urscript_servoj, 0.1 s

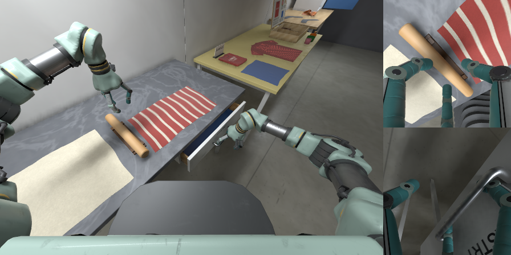R joints 55 40 -75 85 -136 76 154, 552 -211 736, 17 19 -97, 64 72 26, 101, tips 0 -58 147, 50 31 147, -50 31 147. L joints 91 46 -79 86 -135 126 -57, 551 307 1014, 0 0 -100, 61 -80 0, 53, tips 0 35 147, 30 -17 147, -30 -17 147. Torso joints 369. Base. Head 0 50. Camera 105 1 1398, 64 0 -77, 0 -100 0
servoj([0.9679, 0.6900, -1.3115, 1.4768, -2.3682, 1.3274, 2.6836]) # right
rq_move(73) # right
set_thumb([0.000, -0.058, 0.147]) # right
set_index([0.050, 0.031, 0.147]) # right
set_middle([-0.050, 0.031, 0.147]) # right
servoj([1.5804, 0.7990, -1.3836, 1.4947, -2.3545, 2.1961, -0.9990]) # left
rq_move(159) # left
set_thumb([0.000, 0.035, 0.147]) # left
set_index([0.030, -0.017, 0.147]) # left
set_middle([-0.030, -0.017, 0.147]) # left
set_torso([0.369])
set_base([0.000, 0.000, 0.0000])
set_head([-0.0015, 0.8740])

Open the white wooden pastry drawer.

servoj([0.9047, 0.8766, -1.3082, 1.6483, -2.3417, 1.2717, 2.7041]) # right
rq_move(78) # right
set_thumb([0.000, -0.059, 0.147]) # right
set_index([0.050, 0.028, 0.147]) # right
set_middle([-0.049, 0.026, 0.146]) # right
servoj([1.5728, 0.7758, -1.3843, 1.4475, -2.3721, 2.1936, -0.9544]) # left
rq_move(160) # left
set_index([0.030, -0.018, 0.147]) # left
set_middle([-0.030, -0.018, 0.147]) # left
set_base([0.000, 0.000, -0.0002])
